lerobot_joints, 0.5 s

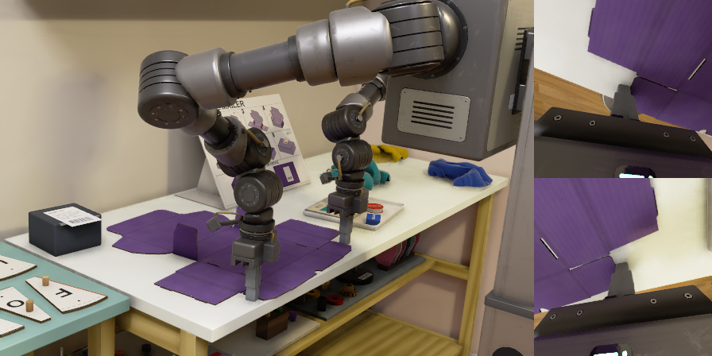R joints 73 27 -119 109 -59 -26 -7, 380 -205 812, -1 -1 -100, -8 -100 1, 0. L joints 74 26 -125 113 -56 -28 4, 354 208 812, -1 1 -100, 20 -98 -1, 0. Torso joints 845. Camera -382 1250 1390, 55 -80 -26, -81 -58 6
{"right_j1.pos": 72.7, "right_j2.pos": 27.2, "right_j3.pos": -119.1, "right_j4.pos": 108.7, "right_j5.pos": -59.3, "right_j6.pos": -25.7, "right_j7.pos": -7.2, "right_grip.pos": 0, "left_j1.pos": 74.4, "left_j2.pos": 26.1, "left_j3.pos": -124.8, "left_j4.pos": 113.5, "left_j5.pos": -56.0, "left_j6.pos": -28.3, "left_j7.pos": 4.3, "left_grip.pos": 0, "t1.pos": 845.3}

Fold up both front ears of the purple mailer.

{"right_j1.pos": 74.3, "right_j2.pos": 29.0, "right_j3.pos": -114.6, "right_j4.pos": 96.1, "right_j5.pos": -58.6, "right_j6.pos": 6.2, "right_j7.pos": -28.9, "right_grip.pos": 0, "left_j1.pos": 75.9, "left_j2.pos": 31.8, "left_j3.pos": -119.8, "left_j4.pos": 103.3, "left_j5.pos": -51.0, "left_j6.pos": 3.0, "left_j7.pos": -19.7, "left_grip.pos": 0, "t1.pos": 845.2}
